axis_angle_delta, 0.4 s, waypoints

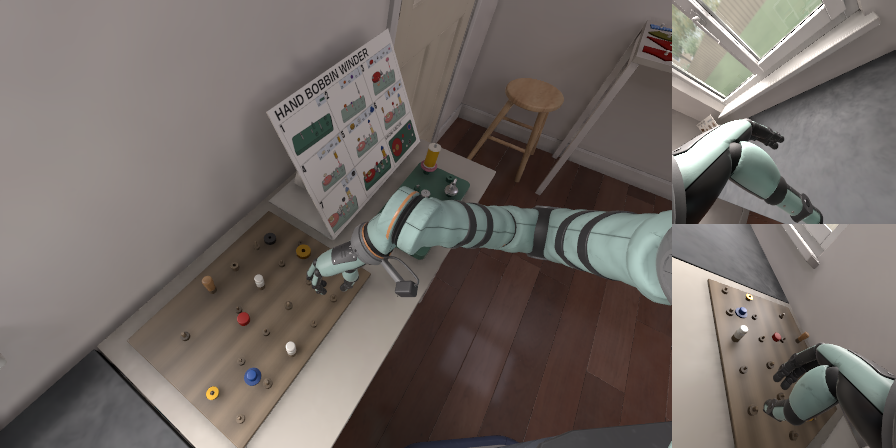R 371 -401 84, 0 0 -100, 100 -10 0, 22, tips 13 22 104, 20 57 105, 5 57 105. L 538 159 318, 0 0 -100, -100 0 0, 81, tips 13 10 103, 18 -89 104, 3 -90 105. Base. Camera 402 -136 612, -7 -60 -79, -100 8 3

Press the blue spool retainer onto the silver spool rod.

right position: 12.3 10.3 -1.5; rotation: 0.02 -0.01 1.00 21.0; gripper: 2.3; thumb: 0.0 0.0 0.0; index: 0.0 0.0 0.0; middle: 0.0 0.0 0.0
left position: 0.0 0.0 0.0
